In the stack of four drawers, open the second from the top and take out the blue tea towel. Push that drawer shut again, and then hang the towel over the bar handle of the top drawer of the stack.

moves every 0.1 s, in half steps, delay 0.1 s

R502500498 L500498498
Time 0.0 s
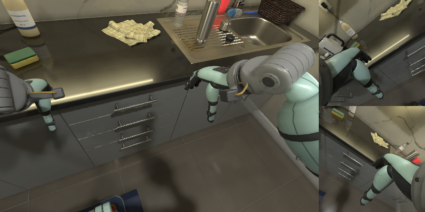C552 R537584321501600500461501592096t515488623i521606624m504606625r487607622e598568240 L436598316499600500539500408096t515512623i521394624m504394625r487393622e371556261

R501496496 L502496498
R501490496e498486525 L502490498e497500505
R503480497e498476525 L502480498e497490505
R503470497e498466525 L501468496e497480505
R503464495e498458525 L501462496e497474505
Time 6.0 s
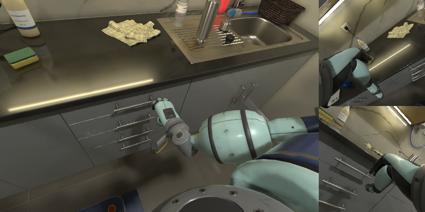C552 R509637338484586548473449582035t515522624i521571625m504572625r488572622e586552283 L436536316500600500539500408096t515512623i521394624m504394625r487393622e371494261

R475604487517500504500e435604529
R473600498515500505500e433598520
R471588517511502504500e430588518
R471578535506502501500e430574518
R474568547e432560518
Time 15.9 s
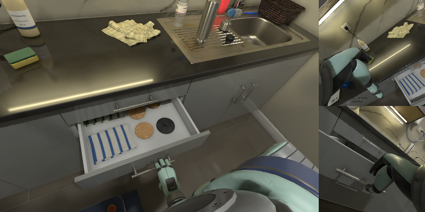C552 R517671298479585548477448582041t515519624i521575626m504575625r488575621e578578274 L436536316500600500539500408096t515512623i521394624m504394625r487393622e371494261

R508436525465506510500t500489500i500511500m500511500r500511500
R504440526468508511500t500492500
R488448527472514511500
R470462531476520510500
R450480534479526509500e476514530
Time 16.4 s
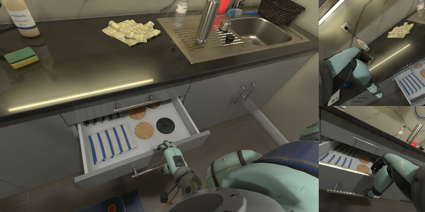C552 R518655304473594522488474596069t515505624i521589626m504589625r488590621e589555277 L436536316500600500539500408096t515512623i521394624m504394625r487393622e371494261

R436494535487532505500
R426502533490534502500
R425506532490534500500
R426506533490534500500
R425506532490534502500
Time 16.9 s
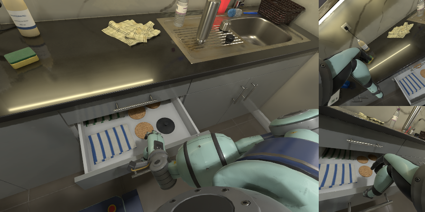C552 R500653314474595517518488598070t515505624i521589626m504589625r488590621e579566285 L436536316500600500539500408096t515512623i521394624m504394625r487393622e371494261

R427506531492536502500e411560541
R429508531492536500500
R432512528489534498500
R439520520489534496500
R446526514491534496500
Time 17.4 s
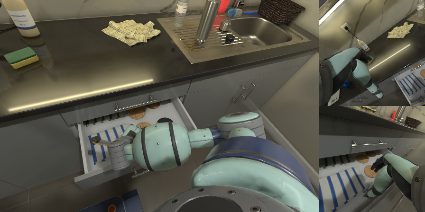C552 R479657324479597515552498586070t515505624i521589626m504589625r488590621e553584294 L436536316500600500539500408096t515512623i521394624m504394625r487393622e371494261

R453532509490532494500
R458538505488532492500
R462542503488532491500e404532503
R465544500488532491500
R465544500488532491500
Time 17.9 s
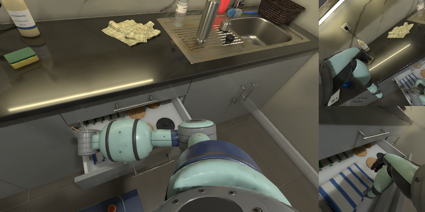C552 R468666327489599510573501568070t515505624i521589626m504589625r488590621e535593295 L436536316499600500539500408096t515512623i521394624m504394625r487393622e371494261

R467546499488532491500
R467550499488532491500
R477550497492526494500
R487546497495514497500
R497540497498506498500
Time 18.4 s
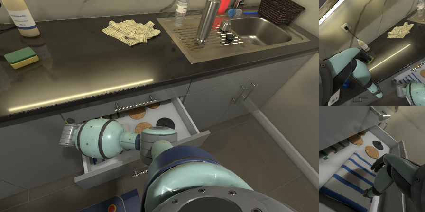C552 R460681327499600500590500543070t515505624i521589626m504589625r488590621e509599290 L436536316500600500539500408096t515512623i521394624m504394625r487393622e371494261

R502526498
R502514498
R502504498
hold
hold
